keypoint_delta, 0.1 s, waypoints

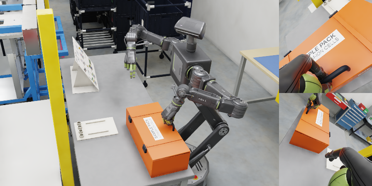R -11 1005 1767, 0 100 0, -1 0 -100, 96, tips 15 -12 123, 24 106 124, 7 106 126, -10 40 66, -22 39 60. L 211 1106 1370, 26 96 9, 91 -28 30, 0, tips 17 -40 124, 21 -49 125, 7 -45 122, -10 -43 56, -22 -42 51. Base. Camera 1257, 2 55 83, 100 -3 0

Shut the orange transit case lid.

R499501499500500500500500500t500501500i500500500m500500500r500500500l500500500 L500503500498500499498500499t506481492i499512495m499502498r500500500l501501501 B500500500
